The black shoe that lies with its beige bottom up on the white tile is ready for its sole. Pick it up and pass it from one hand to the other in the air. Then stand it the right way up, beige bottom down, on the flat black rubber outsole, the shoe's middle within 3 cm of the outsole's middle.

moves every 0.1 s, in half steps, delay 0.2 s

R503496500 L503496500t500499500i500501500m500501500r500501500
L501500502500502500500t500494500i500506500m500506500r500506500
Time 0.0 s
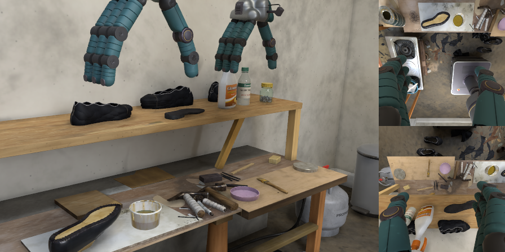C514 R556528608500600500422500438202t500381732i537616735m500616735r463616735e623375547 L479522469500600500578500563202t500620732i537383734m500383734r463383734e533350419

L498506504500504500500t500488500i500512500m500512500r500512500
L494520508500510500500t500489500i500512500m500512500r500512500
L488532513500518500500t500490500i500511500m500511500r500511500
L480548520501524502500t500493500i500511500m500511500r500511500
R502498499 L474560528501528502500t500494500i500511500m500511500r500511500
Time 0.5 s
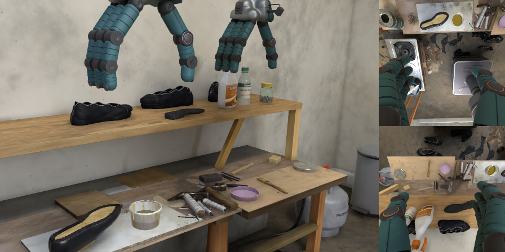C514 R556528608501600500422500438202t500381732i537616735m500616735r463616735e623375547 L478525471501600500581499558183t500608732i537396735m500396735r463396735e531352421

L474568528500532503500t500494500i500511500m500511500r500511500
L472570532500534503500t500493500i500511500m500511500r500511500
L471570531503536503500t500492500i500511500m500511500r500511500
L471570531503536503500t500491499i500511500m500511500r500511500
L470572529501534504500t500491499i500505500m500505500r500504500
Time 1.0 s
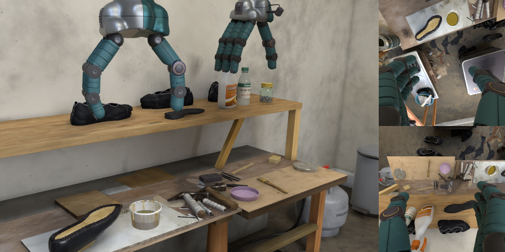C514 R556529607501600500422501438202t500381732i537616735m500616735r463616735e623375547 L471543478502600499595499532156t500598733i537413735m500413735r463413735e519365430

L471572531501534504500t500491499i500505500m500505500r500505500
L471572531503534503500t500490500i500504500m500504500r500504500e456576522
L469570532504534505500t500490500e458578518
L470570529504534505500t500494501i500504500m500504500r500504500
L471570531501534504500t500499500i500501500m500501500r500501500
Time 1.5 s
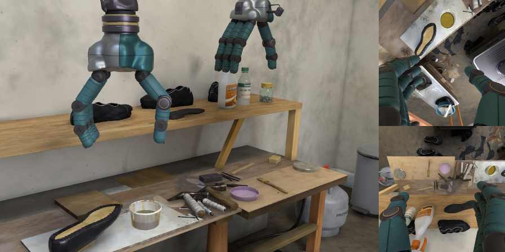C514 R556528607501600500422501438202t500381732i537616735m500616735r463616735e623375547 L462564487502600499600498498133t500585732i537423735m500423735r463423735e506384437

L471572531501534504500
L469572532504534505500t500490500i500505500m500505500r500505500
L469572532504534505500t500497500i500499500m500499500r500499500
L470570529502534506500t500494500i500502500m500502500r500502500
L471568531502530506500t500502500i500497500m500497500r500498500
